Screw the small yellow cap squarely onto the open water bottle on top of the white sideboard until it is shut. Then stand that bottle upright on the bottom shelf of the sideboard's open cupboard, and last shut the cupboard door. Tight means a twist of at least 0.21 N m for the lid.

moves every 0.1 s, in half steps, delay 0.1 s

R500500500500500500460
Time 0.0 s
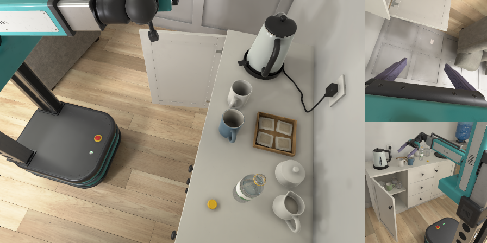C561 R480624437504549587400505502128e452592379

R506506484499500492460
R515514460496500482460
R524522436491500471460
R531530418487500462460
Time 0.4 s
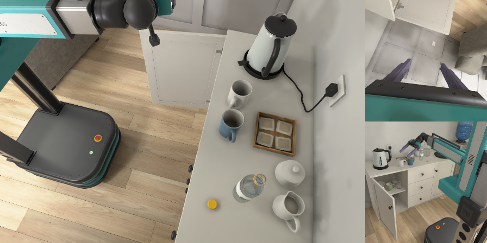C561 R482626431509550586401514501090e451593376

R536534405485498456472
R538536399482498455500
R538536399477498455500
R535536398476496456500
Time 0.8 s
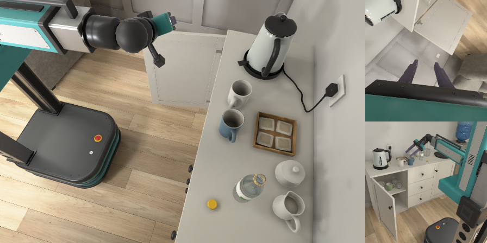C561 R489633411524555580410544497056e448596364

R537536398475496459500
R537536398472496462500
R537536398471494465500
R537536398469494466500
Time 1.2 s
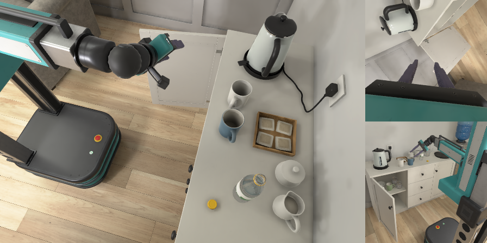C561 R496640389539560570428567483056e446599351

R536536396467494467500
R534536397464494470500
R534536397463492473500
R534536397464492475500
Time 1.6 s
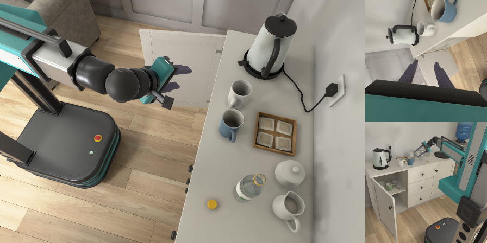C561 R504648367550565557446575462056e446603339

R534536397463492477500
R532536397462490480500
R532536396460490481500
R533536395461490482500
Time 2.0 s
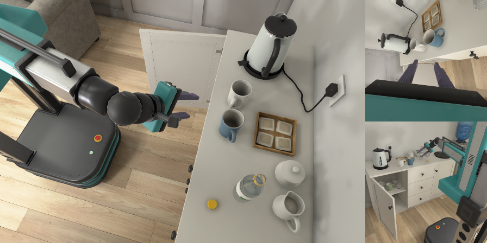C561 R510656344557570543462569439056e448606329

R532536396461488487500
R532534396460488490500
R532534396461488491500
R532536396462488493500
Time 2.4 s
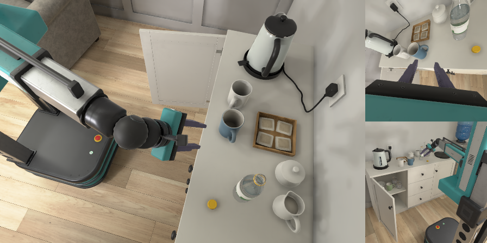C561 R517663322561574528474551418056e453610318

R530536396463486495500
R531536398462486498500
R530538396462486500500
R528540397463484501500
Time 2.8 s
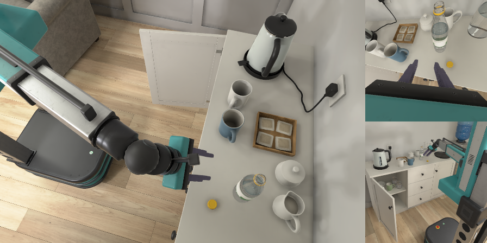C561 R523671300561578513485527405056e459615306

R527540404466484502500
R525540416471488504500
R517538435477492504500
R510534458486494502500
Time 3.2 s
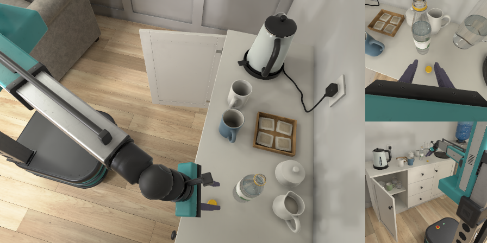C561 R529680280558581501496505400056e467620295

R504524480
R502510495498500501500
R500502500498500501500
hold
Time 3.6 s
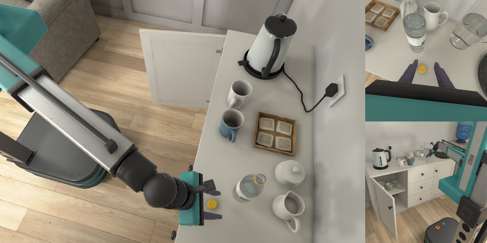C561 R530684276557582499498500400056e469624292

hold
R500514504
R498536514
R496552515
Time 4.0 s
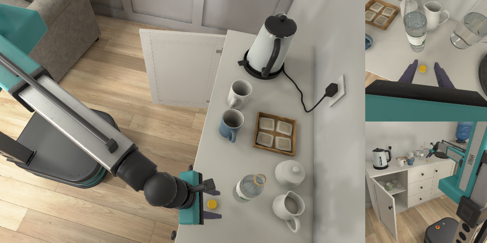C561 R529686277557582499498500400056e469625292

R498554510
R499544503
R500530500
R498516501
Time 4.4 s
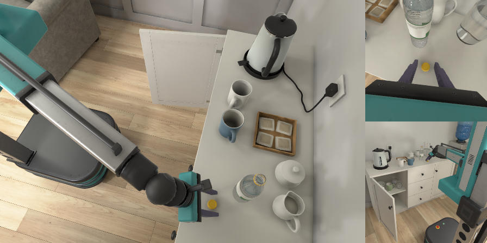C561 R529696279557582499498500400056e469634294

R500506500
hold
hold
R499498498500500500460
R499498498500500500460
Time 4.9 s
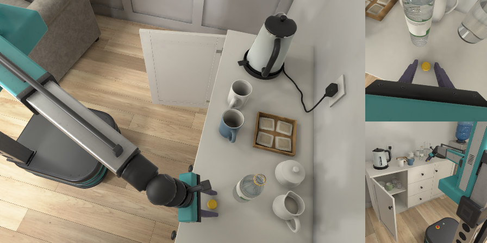C561 R529698279557582499498500400056e469636294

R500500500500500500460
hold
R500500500500500500460
R500500500500500500490
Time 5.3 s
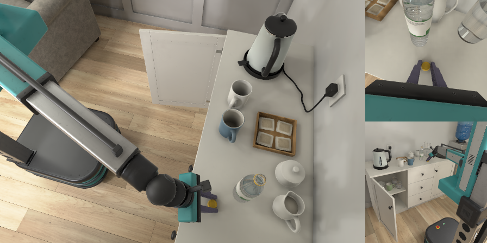C561 R529698279557582499498500400031e469636294

R500498500500500500490
R500486500500500500490
R500464500
R500438500
R500414500
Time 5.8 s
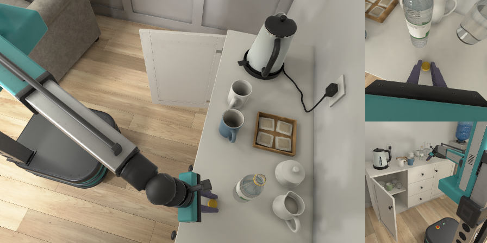C561 R529694279557582499498500400030e469633294

R500398500
R500390500
R500388500
R500386500
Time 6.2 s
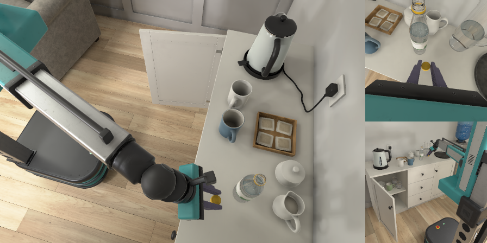C561 R529674279557582499498500400030e469615295

R503386503500498500500
R509388505500496500500
R532404512502484499500
R564428524502468499500
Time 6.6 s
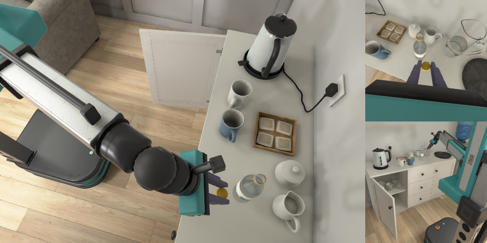C561 R530650279557582499499500400030e470594295

R585460532500458500500
R589484536500454500500
R576496531502460499500
R556500521501470497500
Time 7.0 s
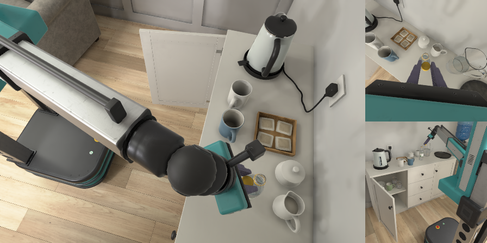C561 R545639285555582515527500404030e486585289

R532500512499484498500
R512500508500494500500
hold
hold
